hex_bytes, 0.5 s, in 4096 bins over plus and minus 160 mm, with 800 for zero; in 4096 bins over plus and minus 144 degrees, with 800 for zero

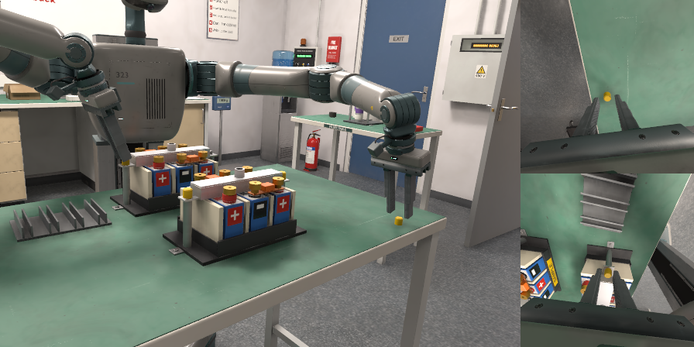R -329 237 997, 28 93 23, -64 0 77, 26. L 367 338 971, 19 97 17, -68 0 73, 37. Base. Camera 378, 1 26 97, 100 -5 0

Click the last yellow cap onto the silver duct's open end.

B584AD45B7FF8FF8009B18227FC897800800800FFF800800800
